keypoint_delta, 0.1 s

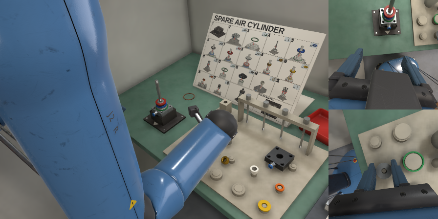R 1 596 522, -28 86 42, 84 0 54, 37. L -236 476 678, 45 86 23, 45 0 -89, 94. Base. Camera 1431, -10 61 78, 99 15 0

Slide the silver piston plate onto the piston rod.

R498488508506500502492500494 L500500500 B500500500
